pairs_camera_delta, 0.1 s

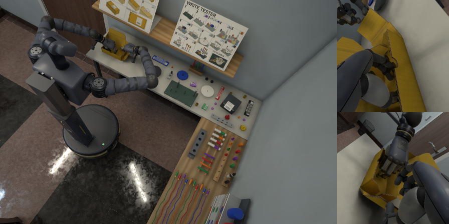R -337 -479 1758, -30 9 95, -81 -55 -20, 24, tips 16 20 107, 17 73 108, 6 44 73, -10 40 65, -21 39 58. L -476 -522 1840, 2 18 98, -96 -28 7, 30, tips 15 -25 125, 24 -73 127, 7 -66 126, -10 -40 66, -22 -39 60. Base. Camera 2324, 12 -41 -90

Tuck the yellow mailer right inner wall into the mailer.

R: position x=+11 y=-7 z=-18 rotation rx=+3.5 ry=-1.4 rz=+2.2 grip=+3 thumb thumb_x=+0 thumb_y=-2 thumb_z=+0 index index_x=+0 index_y=+2 index_z=+0 middle middle_x=+0 middle_y=+0 middle_z=+0 ring ring_x=+0 ring_y=+0 ring_z=+0 little little_x=+0 little_y=+0 little_z=+1 | L: position x=-5 y=+5 z=+16 rotation rx=+0.0 ry=-1.5 rz=+0.3 grip=+5 thumb thumb_x=+4 thumb_y=+3 thumb_z=+1 index index_x=+1 index_y=-5 index_z=+1 middle middle_x=+0 middle_y=+0 middle_z=+0 ring ring_x=+0 ring_y=+0 ring_z=+0 little little_x=+0 little_y=+0 little_z=+0 | base forward=+0 left=+0 turn_left=+0.0
